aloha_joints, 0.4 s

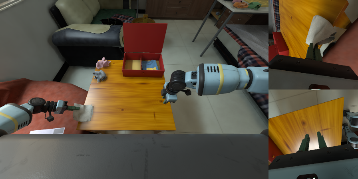R joints 117 41 -115 107 77 -64 -19, 463 -202 678, 0 1 -100, -100 2 0, 27. L joints 55 65 -56 70 132 -57 -20, 432 413 590, 15 -72 -68, -15 67 -73, 4. Torso joints 331. Base. Head 0 58. Camera 207 0 1217, 53 0 -85, 0 -100 0
[0.953, 1.126, -0.974, 1.225, 2.311, -1.003, -0.351, 0.03, 2.038, 0.721, -2.009, 1.873, 1.342, -1.110, -0.334, 0.25, 0.331, 0.000, 0.000, 0.000, -0.001, 1.014]

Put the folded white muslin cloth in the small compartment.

[1.053, 1.300, -1.065, 1.600, 2.011, -0.805, 0.154, 0.06, 2.039, 0.721, -2.009, 1.873, 1.341, -1.110, -0.333, 0.25, 0.331, 0.000, 0.000, 0.000, 0.000, 1.014]
